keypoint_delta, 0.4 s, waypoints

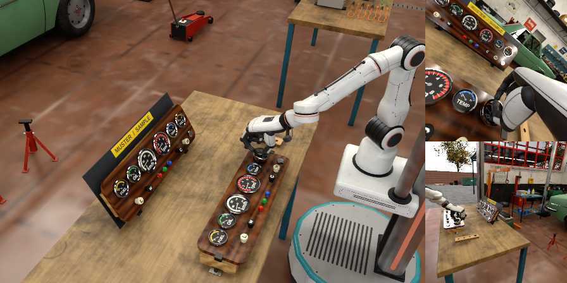R 197 1038 1237, -10 99 6, -88 -12 46, 0, tips 24 55 154, 26 78 156, 9 64 89, -14 61 79, -31 60 72. Base. Camera 1114, 2 62 78, 100 -3 0

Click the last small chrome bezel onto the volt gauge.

R497508501t501505498i501496498m500499501r500500500l501500500 B500500500
